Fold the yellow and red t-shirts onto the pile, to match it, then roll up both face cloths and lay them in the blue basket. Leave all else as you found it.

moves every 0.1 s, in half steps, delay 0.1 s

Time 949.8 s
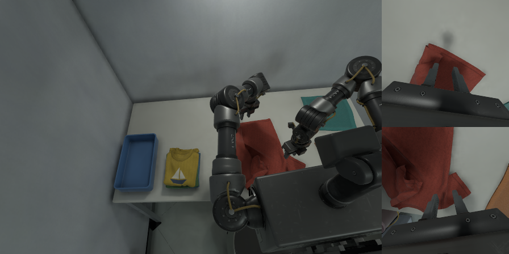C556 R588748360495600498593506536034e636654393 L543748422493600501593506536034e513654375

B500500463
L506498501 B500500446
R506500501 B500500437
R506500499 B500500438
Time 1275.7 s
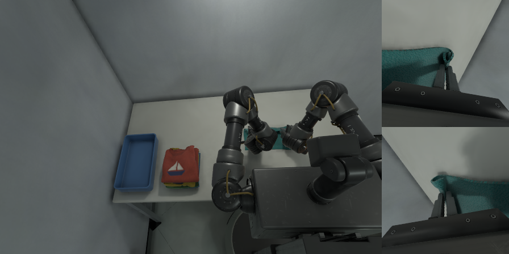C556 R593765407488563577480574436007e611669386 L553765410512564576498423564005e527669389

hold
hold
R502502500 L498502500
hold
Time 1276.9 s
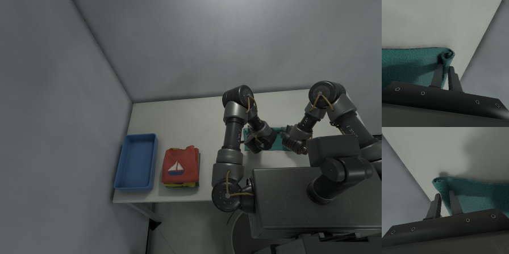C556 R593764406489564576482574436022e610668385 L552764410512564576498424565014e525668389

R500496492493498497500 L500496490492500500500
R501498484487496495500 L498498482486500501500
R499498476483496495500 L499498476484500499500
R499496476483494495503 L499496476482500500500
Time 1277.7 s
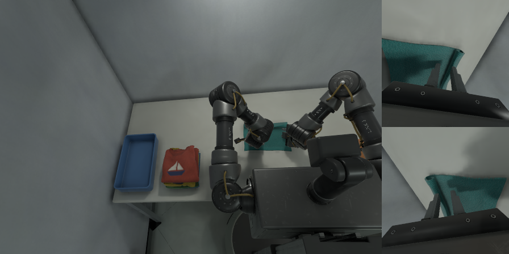C556 R593761401491577563490562422026e626660387 L552761406511578562499438578025e511662389

R502480502470496492500 L500482502471500506500
R501486504466498493500 L499486504467500507503
R501490512462498494503e552484493 L500490510462498506500
R501492516462498494504e533486493 L501490516462498506500
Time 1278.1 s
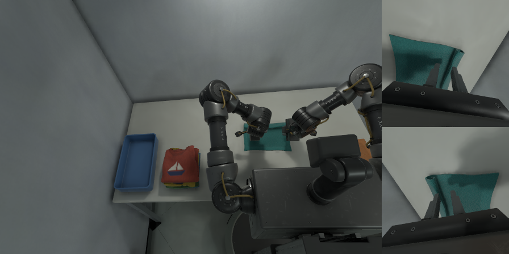C556 R593757401494589546495545411026e639654385 L551758406506589546502454589028e501658388

R504494520462500494500 L500494518462500506500
R504496518462500494500 L502496518462500506500
R503498516464500495500 L501498516466500503500
R503500514469500498500 L501502514468500503500
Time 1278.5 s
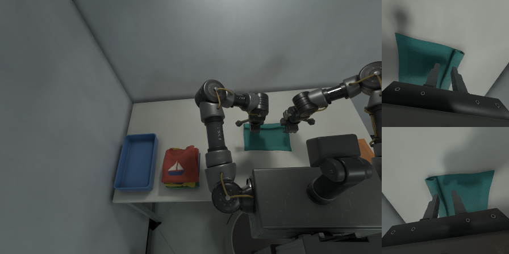C556 R594756405498598521497521402030e644653385 L552757409502598521503479598028e498657387

R503504514469500500500 L499504513470500504500
R503508514469500498500 L501508512470500504500
R503510514469500498500 L501510512470500504500
R502510512473500499500 L501512512472500502500
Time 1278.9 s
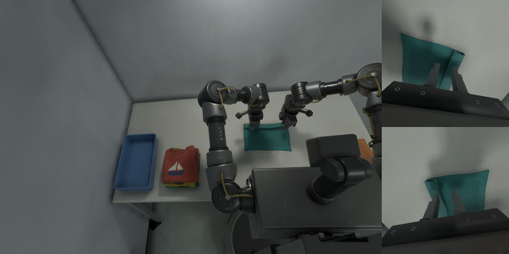C556 R594757408499600499498499400030e643656386 L552757412500600500503500600028e502660389

R501508506484500499500 L500506508482500502500
R500504502494500499500
hold
hold
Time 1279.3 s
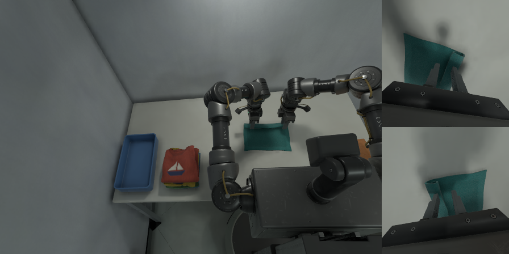C556 R595758410500599486498486401030e640659387 L552759414499599486503514599028e507663389

hold
R495502513498500500508 L502502510498498498510
R491504524494500501516 L504504518496498499518
R490506529494500499500 L503506522494500499500
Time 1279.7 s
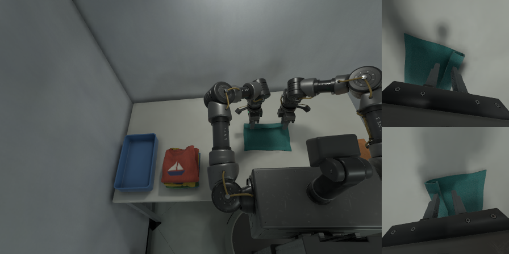C556 R594758410500599486498486401030e639660387 L552759414499599486503514599028e507663389

R491508524494500499525 L502508520494500499514
R491510516494502501500 L503510514494500499500
R494510509494502501500 L502512508494500499500
R499514504 L502514502
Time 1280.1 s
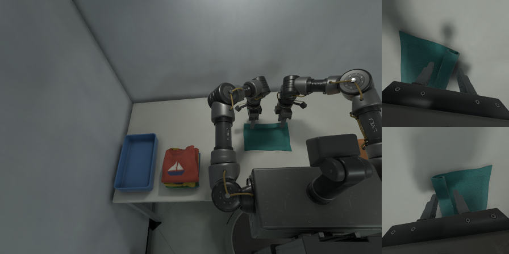C556 R592760415500598481497481402046e633663388 L552760418500598481502519598055e511666390

R500518502498500498500 L500518500496500501500
R500522498498500500500 L500522498
R499524496 L500524498
R501520496498500500500 L500520498
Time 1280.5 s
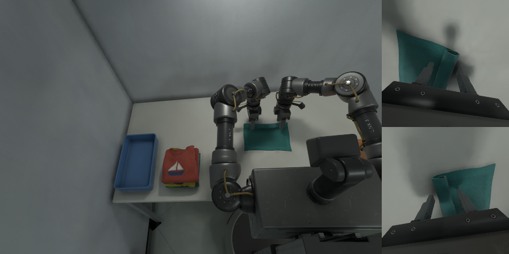C556 R592763415500598479497479402055e631666389 L553764418500598478502522598055e514669390

R501516496 L499514496498500500500
R499508488498500500500 L499508488496500499500e500500500
R498504480496500501500 L500504480496500499500
R500494480 L500494480
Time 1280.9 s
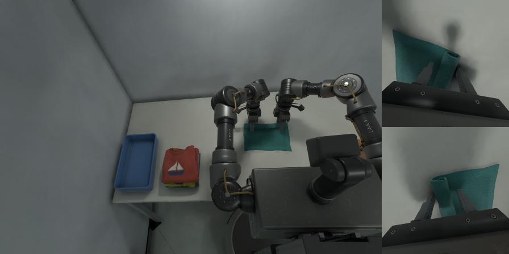C556 R592767414499597477497477403055e632669389 L553767417500597477502523597055e514671391

R499488484498500498500e504484497 L500488482498500500500
R499484488 L499484486
R499486488498500500500 L499486488498500500500
R500494492 L498496492498500500500
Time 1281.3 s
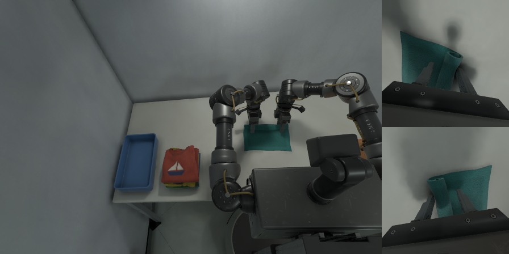C556 R592765411500597476497476403055e632666389 L553765413500597476502524597055e512669391

R501506494498500500500 L501506494
R499514496 L499514496498500500500
R499514496498500500500 L499514496
R499504494498500500500 L499504494498500500500
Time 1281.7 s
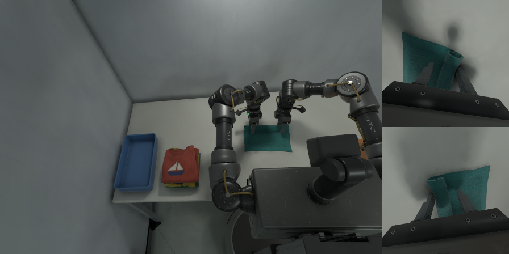C556 R592766409499597475497475403055e633667389 L553766412500597475502525597055e512669391

R500492490498500500500 L500490490
R499484488498500500500 L499484488498500500500
R501484487 L499486488498500498500
R500496490498500498500 L500496490
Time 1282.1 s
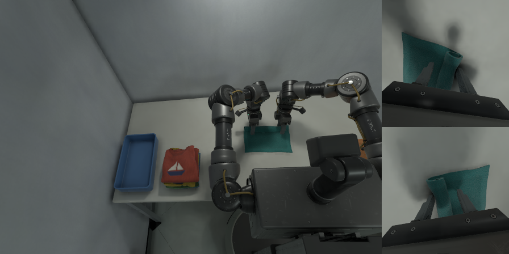C556 R592765408499596473497473404055e634667389 L552765411499596474502526596055e511669391

R501508494 L501506494498500500500
R499514496 L501514496498500500500
R499512496498500500500 L501514496498500500500
R500502492 L501504494498500500500
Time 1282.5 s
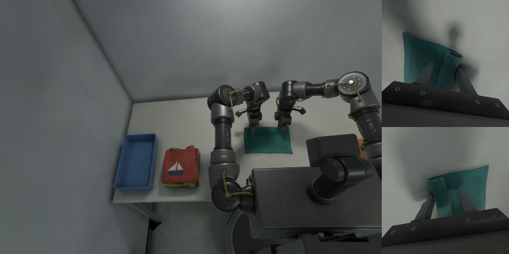C556 R592765406500596472497472404055e634667389 L552766409500596472502528596055e510669391

R500492490498500500500 L500492490
R499484488498500500500 L499484488498500500500
R499486488 L499484488
R500492490498500500500 L498492490498500500500
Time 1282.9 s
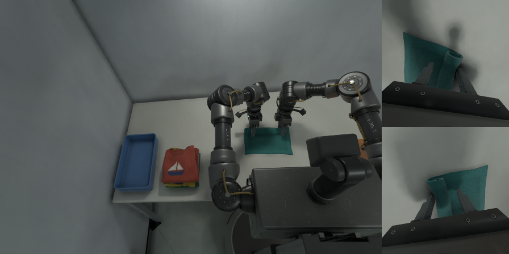C556 R592765405499596471497471404055e635667389 L552765407499596471502529596055e510669391

R500502492 L498502492
R501512494498500500500 L499512494498500500500
R499518496 L499518496498500498500
R500514498498500500500 L500514498
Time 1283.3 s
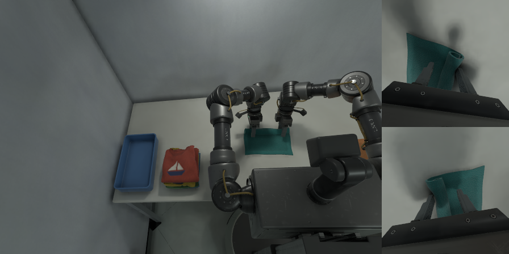C556 R592765403499595470497470405055e636667389 L552765406499595470502530595055e509669391

hold
hold
hold
R504492507502500500493 L499492506500500502493
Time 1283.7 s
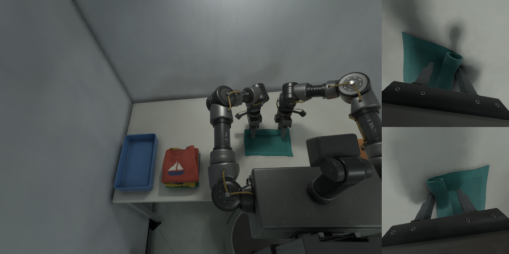C556 R592766403499595469497469405055e635668389 L552767406500595469503531595055e509671391

R508486517502500500486 L497484517502500502486
R508484521504500499500 L496484521
R506488517504500499493 L495488517504500501487
R502494512 L497494513
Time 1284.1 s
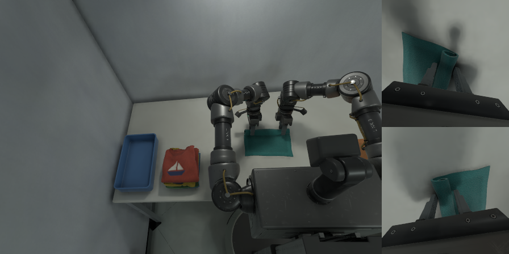C556 R593764405499596471497470405041e635667389 L552764408499596470502530595041e510669391

R502498508504500499493 L498498511504502501493
R502506508510500500500 L500506508510502500500
R501512506516500499500 L501512506516500499500
R501518504514500499500 L501516504514500499500
